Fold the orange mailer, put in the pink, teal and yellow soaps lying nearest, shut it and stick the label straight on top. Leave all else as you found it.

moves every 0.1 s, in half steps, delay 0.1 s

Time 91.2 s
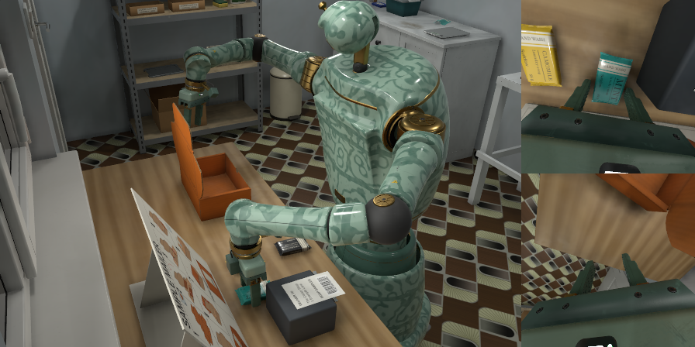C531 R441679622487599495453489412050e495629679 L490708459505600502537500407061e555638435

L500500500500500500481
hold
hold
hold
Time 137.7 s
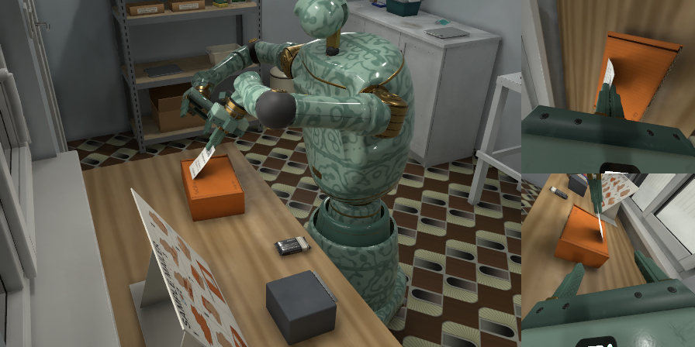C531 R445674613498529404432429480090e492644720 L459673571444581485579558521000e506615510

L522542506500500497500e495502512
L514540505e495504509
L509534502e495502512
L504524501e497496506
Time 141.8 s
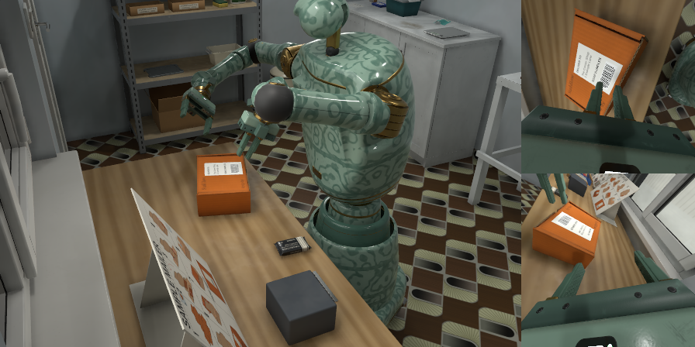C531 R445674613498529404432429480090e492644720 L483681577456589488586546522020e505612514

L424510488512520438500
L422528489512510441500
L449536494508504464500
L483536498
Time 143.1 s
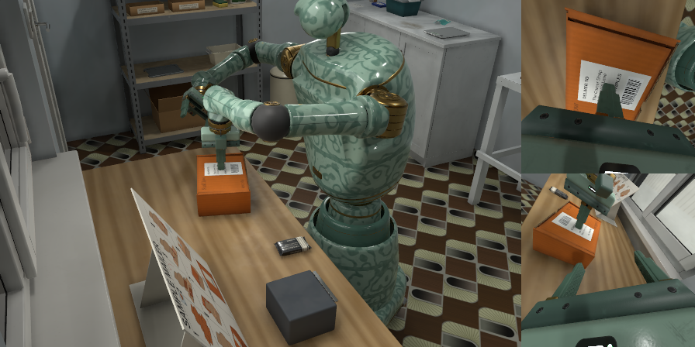C531 R445674613498529404432429480090e492644720 L466690575497600500599503512000e503623512

L503482500500500500540
hold
hold
hold
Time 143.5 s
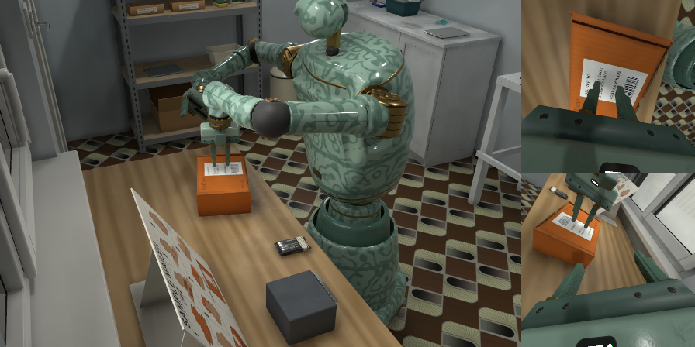C531 R445674613498529404432429480090e492644720 L466687575498600500599502512040e504622512

L500500500500500500526
L500506500
L503516500
L503522500
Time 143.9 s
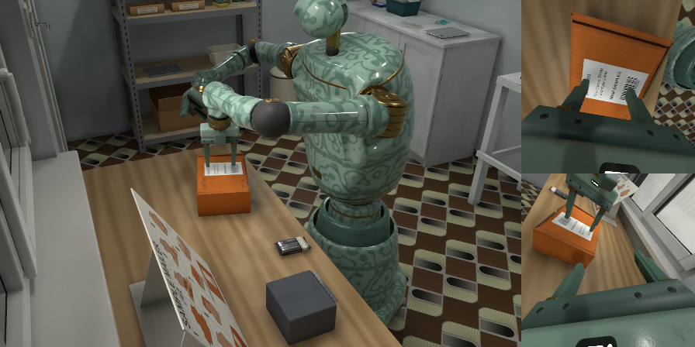C531 R445674613498529404432429480090e492644720 L466688575498600500599502512066e503622512

L501522501
L500514500
hold
hold
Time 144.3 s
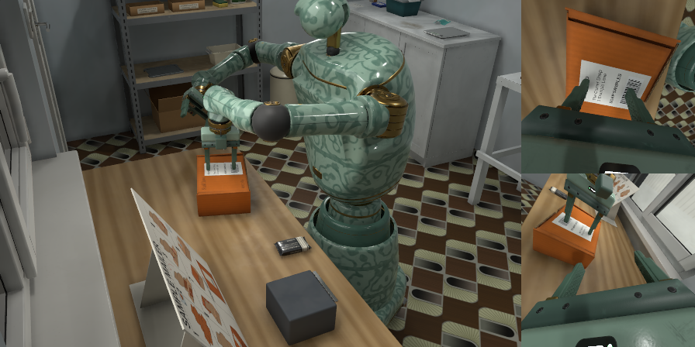C531 R446674613498529404432429480090e492644720 L466691575497600500599503513066e503624512

L501492499500500500500e500504497
L501472499
L500458497500500503500
L503456497
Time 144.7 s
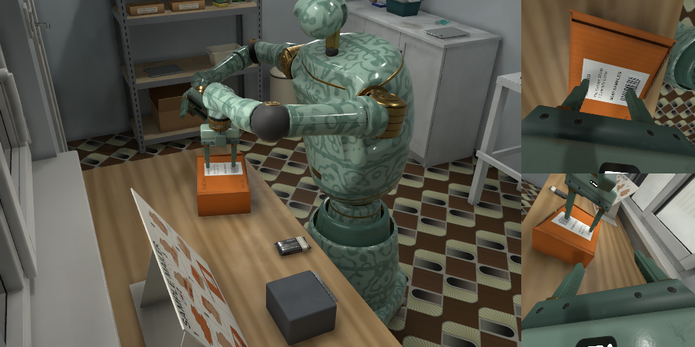C531 R445674613498529404432429480090e492644720 L466687575497600500599503513066e503623512

L504464493500500503500
L502468486499500504505
L506472476499502504500
L509472466499502504507
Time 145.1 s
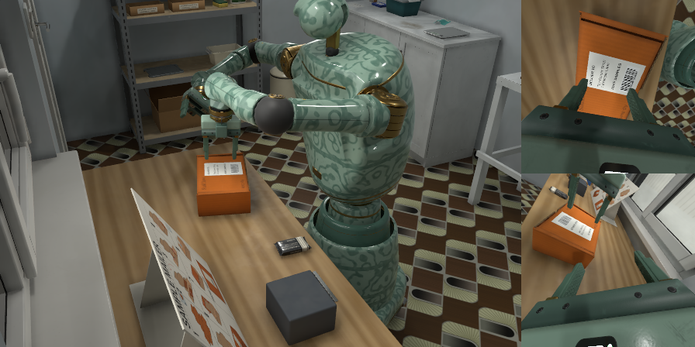C531 R445674613498529404432429480090e492644720 L467679571493600499599507512071e506617508

L514474451499502504500
L517474440497502506509
L519476428499504507500
L523480418499506507510
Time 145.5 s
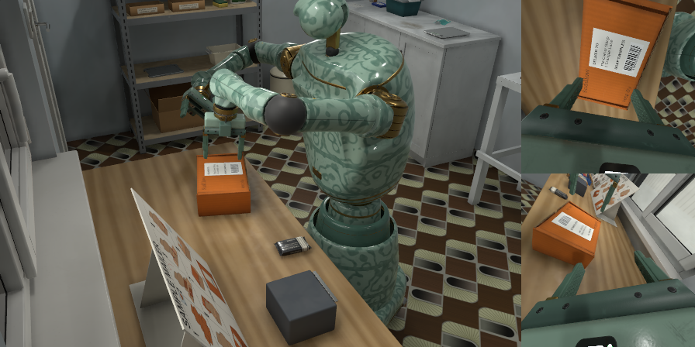C531 R445674613498529404432429480090e492644720 L470674561489599499599511510087e511614500

L523482408497506506500
L524484401497504506513
L527488392498504509500
L528492394498506509500
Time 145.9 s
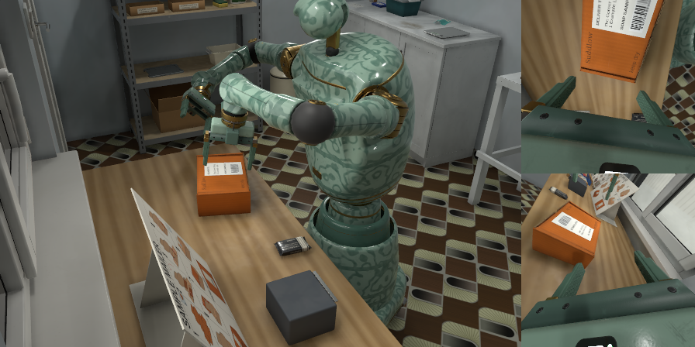C531 R445674613498529404432429480090e492644720 L475670537482598498598518506110e530612480

L518494433
L507498477
hold
hold
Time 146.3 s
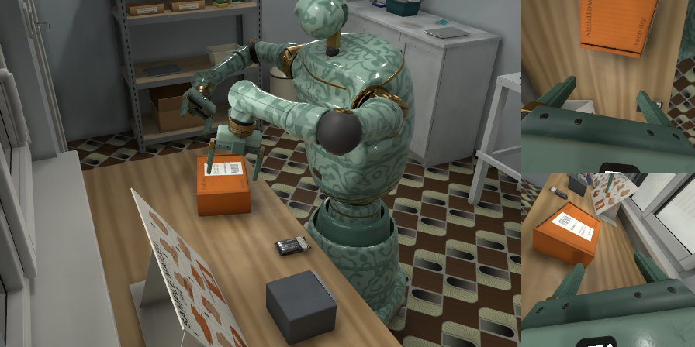C531 R445674613498529404432429480090e492644720 L477669528480598498598520504110e537612475

L501500499
hold
hold
hold
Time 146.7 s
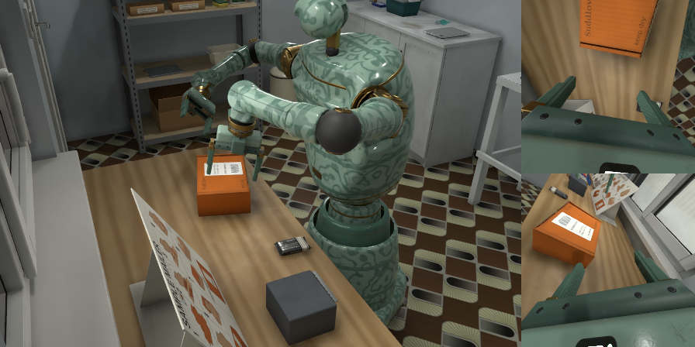C531 R445674613498529404432429480090e492644720 L477669528480598498598520504110e537612475

hold
hold
hold
hold
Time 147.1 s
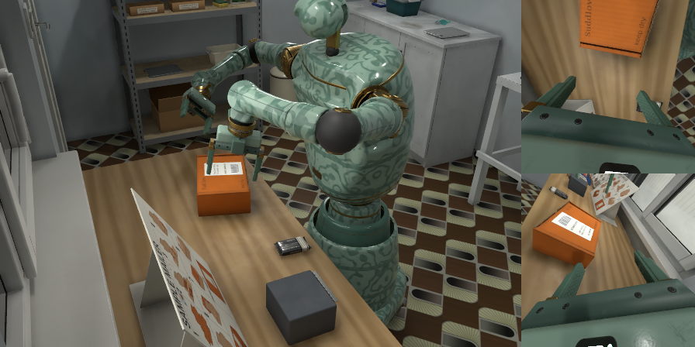C531 R445674613498529404432429480090e492644720 L477669528480598498598520504110e537612475

hold
hold
hold
hold
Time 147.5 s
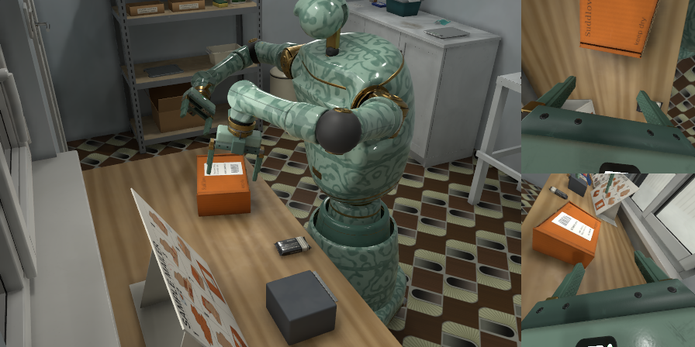C531 R445674613498529404432429480090e492644720 L477669528480598498598520504110e537612475

done
